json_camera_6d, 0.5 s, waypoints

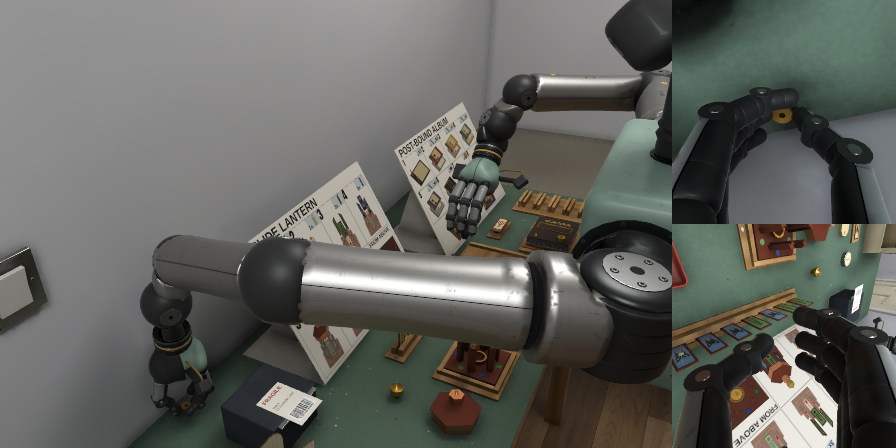R 259 8 1202, -34 92 -18, -40 -32 -86, 18, tips 0 -18 145, 23 16 147, 0 17 146, -23 16 146. L -264 310 1036, -3 82 57, -79 33 -51, 16, tips 0 16 149, 23 2 139, 0 -18 149, -23 -22 147. Base. Camera 785, -5 -88 -47
{"right": {"position": [0.259, 0.008, 1.202], "rotation": [0.852, 0.217, -0.476, -0.400, -0.318, -0.860], "gripper": 0.018, "thumb": [0.000, -0.018, 0.145], "index": [0.023, 0.016, 0.147], "middle": [0.000, 0.017, 0.146], "ring": [-0.023, 0.016, 0.146]}, "left": {"position": [-0.264, 0.310, 1.036], "rotation": [0.607, 0.469, -0.642, -0.795, 0.330, -0.510], "gripper": 0.016, "thumb": [0.000, 0.016, 0.149], "index": [0.023, 0.002, 0.139], "middle": [0.000, -0.018, 0.149], "ring": [-0.023, -0.022, 0.147]}, "base": [0.000, 0.000, 0.000]}

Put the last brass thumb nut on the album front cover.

{"right": {"position": [0.260, 0.008, 1.202], "rotation": [0.852, 0.217, -0.476, -0.399, -0.317, -0.860], "gripper": 0.018, "thumb": [0.000, -0.018, 0.145], "index": [0.023, 0.017, 0.147], "middle": [0.000, 0.017, 0.147], "ring": [-0.023, 0.017, 0.146]}, "left": {"position": [-0.222, 0.209, 0.955], "rotation": [0.657, 0.371, -0.656, -0.754, 0.343, -0.560], "gripper": 0.014, "thumb": [0.000, 0.016, 0.148], "index": [0.023, 0.002, 0.139], "middle": [0.000, -0.017, 0.149], "ring": [-0.023, -0.023, 0.147]}, "base": [0.000, 0.000, 0.000]}
